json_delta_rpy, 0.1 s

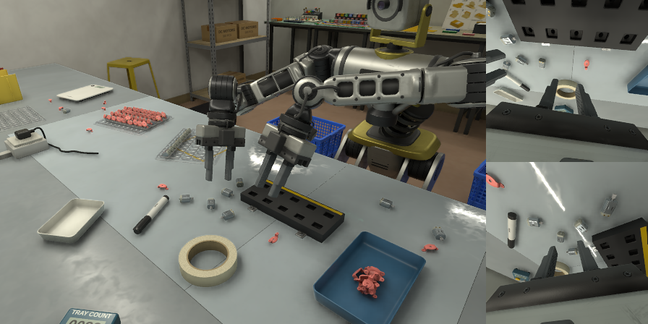R 584 -167 71, 32 19 -93, -90 37 -23, 39. L 587 -13 106, 45 -12 -88, 19 98 -3, 34. Base. Camera 1046 352 486, -64 -60 -48, -68 73 -2

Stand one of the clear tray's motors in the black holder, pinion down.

{"right": {"position": {"x": -12.0, "y": -23.3, "z": 0.3}, "rotation": {"roll": 0.7, "pitch": 0.4, "yaw": -2.1}}, "left": {"position": {"x": 5.2, "y": -19.6, "z": -9.4}, "rotation": {"roll": -0.1, "pitch": -3.0, "yaw": -0.8}}}
